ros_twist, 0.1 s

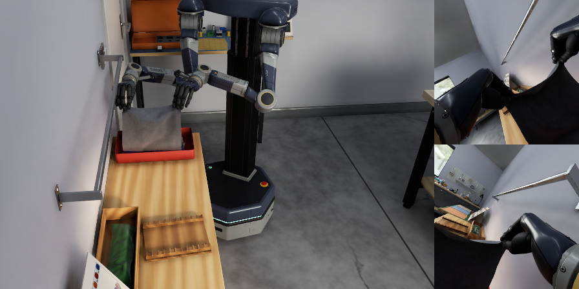R 678 -160 236, 65 38 -65, 62 22 75, 0, tips 13 40 125, 21 49 125, 3 48 126, -13 47 122, -27 49 109. L 570 -1 233, 76 1 -65, -64 -13 -75, 0, tips 15 -40 125, 20 -52 126, 3 -47 125, -12 -47 122, -28 -50 110. Base. Camera 1895 854 1057, -75 -38 -54, -46 89 1

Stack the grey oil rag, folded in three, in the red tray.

right_twist: {linear: {x: -0.054, y: -0.037, z: -0.060}, angular: {x: -0.08, y: 0.15, z: 0.00}}
right_gripper: {position: 0.000}
right_thumb: {thumb_x: 0.000, thumb_y: 0.000, thumb_z: 0.000}
right_index: {index_x: 0.000, index_y: 0.000, index_z: 0.000}
right_middle: {middle_x: 0.000, middle_y: 0.000, middle_z: 0.000}
right_ring: {ring_x: 0.000, ring_y: 0.000, ring_z: 0.000}
right_little: {little_x: 0.000, little_y: 0.000, little_z: 0.000}
left_twist: {linear: {x: -0.053, y: -0.036, z: -0.058}, angular: {x: -0.02, y: 0.11, z: 0.00}}
left_gripper: {position: 0.000}
left_thumb: {thumb_x: 0.000, thumb_y: 0.000, thumb_z: 0.000}
left_index: {index_x: 0.000, index_y: 0.000, index_z: 0.000}
left_middle: {middle_x: 0.000, middle_y: 0.000, middle_z: 0.000}
left_ring: {ring_x: 0.000, ring_y: 0.000, ring_z: 0.000}
left_little: {little_x: 0.000, little_y: 0.000, little_z: 0.000}
cmd_vel: {linear: {x: 0.000, y: 0.000}, angular: {z: 0.00}}
